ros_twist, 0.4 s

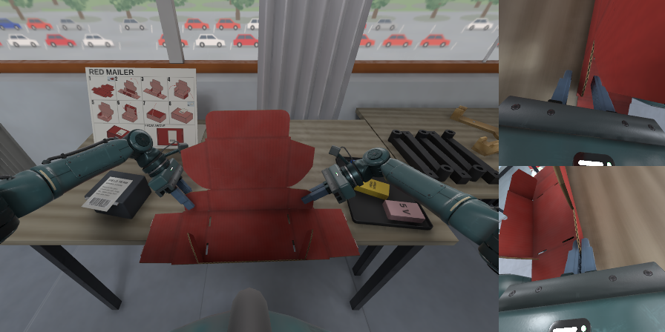R 531 -163 45, -10 82 -57, 97 -5 -24, 2. L 524 169 42, -20 -55 -81, -96 -4 26, 34. Base. Head 0 41. Camera 113 0 534, 75 0 -66, 0 -100 0

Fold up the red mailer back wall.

right_twist: {linear: {x: 0.000, y: 0.000, z: 0.000}, angular: {x: 0.00, y: 0.00, z: 0.00}}
right_gripper: {position: 0.000}
left_twist: {linear: {x: 0.000, y: 0.000, z: 0.000}, angular: {x: 0.00, y: 0.00, z: 0.00}}
left_gripper: {position: 0.000}
cmd_vel: {linear: {x: 0.000, y: 0.000}, angular: {z: 0.000}}
head: {pan: 0.00, tilt: 0.00}
